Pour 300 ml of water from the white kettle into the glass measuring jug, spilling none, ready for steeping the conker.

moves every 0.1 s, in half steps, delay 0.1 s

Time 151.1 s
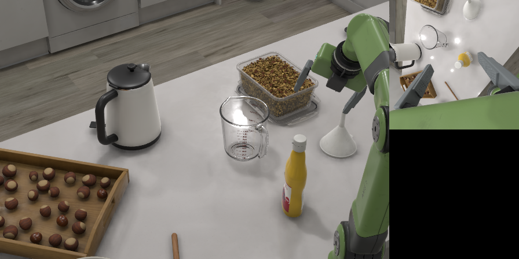C539 R566709530483590540590530470104

hold
R494502503500498500500
R485502506500494502494
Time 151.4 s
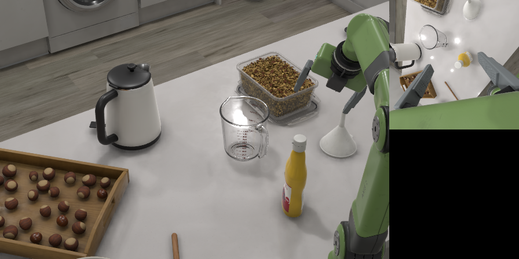C539 R566709530483590540590530470104

R466506516503486504500
R445510523505478503493
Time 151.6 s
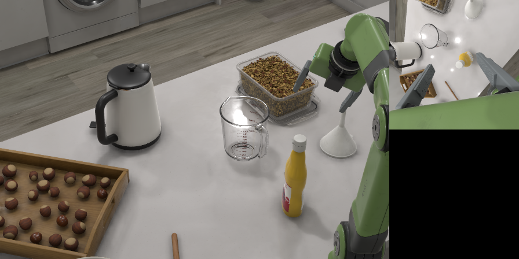C539 R564709531481590540591531473098

R422518531505472505500
R404520534505466507493
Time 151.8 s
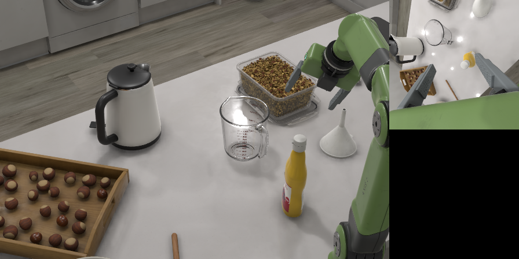C539 R558710533477589540593532481091

R392522535508464509500
R390524534509464507493
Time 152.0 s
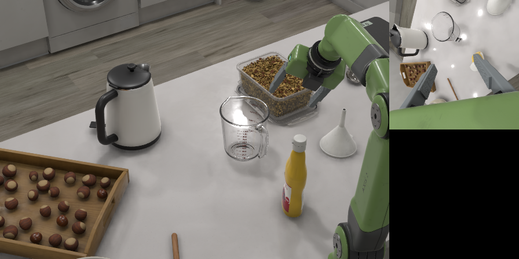C539 R551712536472588538593534489084

R388524532509464507500
R385526530509466509493
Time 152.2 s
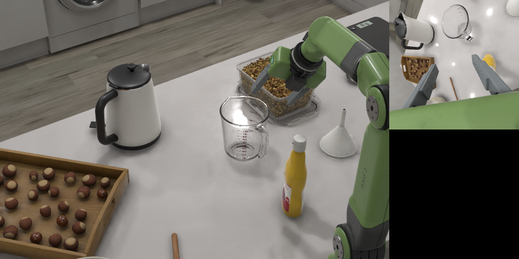C539 R540714539465586537593537502077

R385526530509468509500
R387526530511470508493
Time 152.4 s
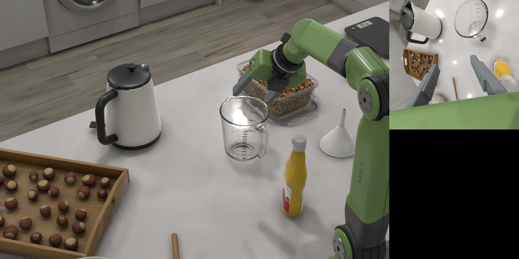C539 R526718543458584534591539517070

R389526530513472506500
R389530530515472506493
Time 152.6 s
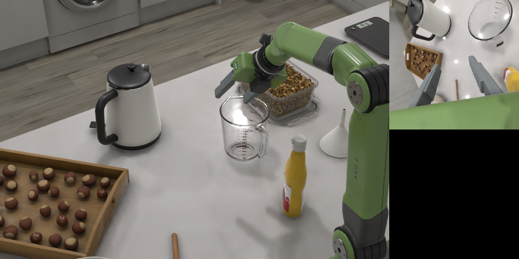C539 R515720546452582533587540527063

R390532532515474506500
R390532532517476505493
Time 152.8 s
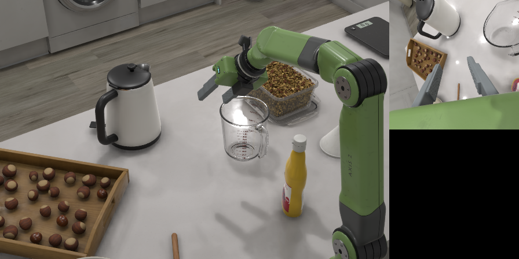C539 R504723549448579532584539537056

R390532534517478505500
R392534533519478505500
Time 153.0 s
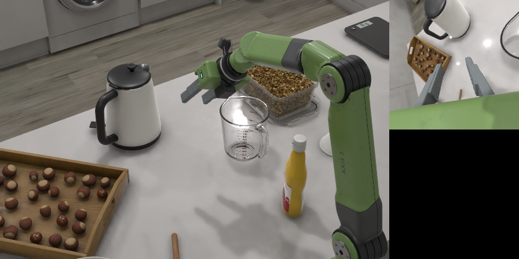C539 R493727552445577532580538546049

R394536535521478505500
R394536535525478504500
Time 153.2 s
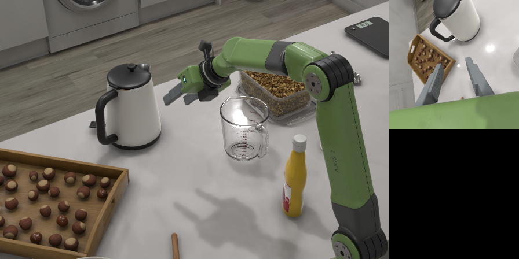C539 R482730556441574533576536554049

R398538536525480504500
R397540539527482502500
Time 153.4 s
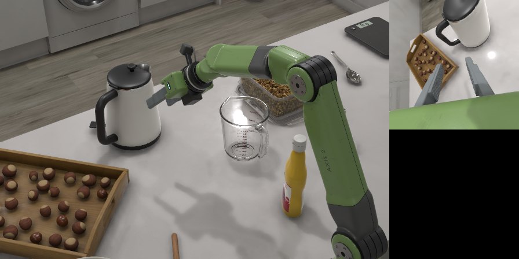C539 R472734559438571534571532563049

R399542540529482502500
R401544540533482501500
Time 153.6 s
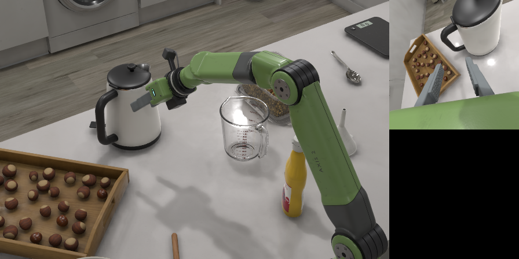C539 R462738563436567536567526570049

R411544539533484501500
R421540535530486499500
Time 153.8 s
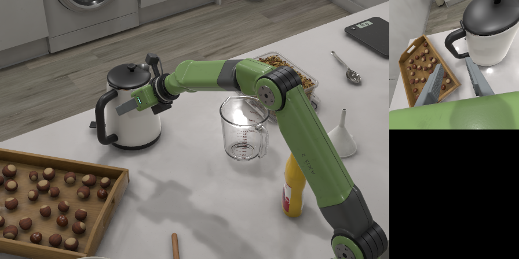C539 R452743567433563539562519576049

R442532528524490498500
R463522520518494499500
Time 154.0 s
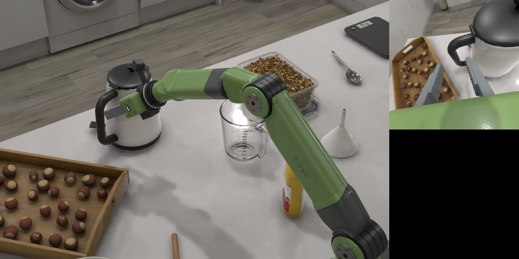C539 R446746569432561541559512580049

R480510511
hold
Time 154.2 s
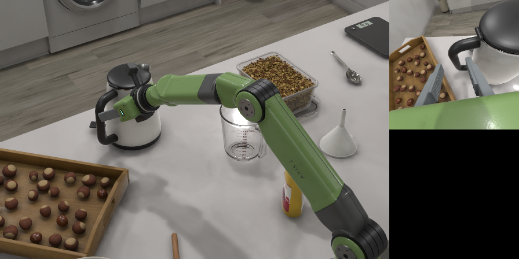C539 R442749571431558543557507582049

hold
R500502502
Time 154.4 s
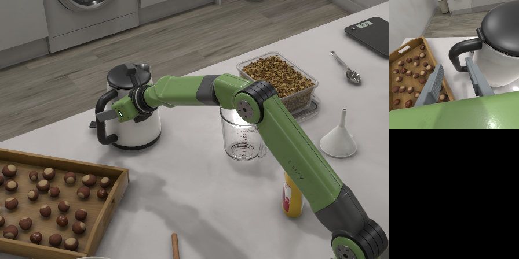C539 R441749572431558544557506582049

R495508505500502500500
R487516510
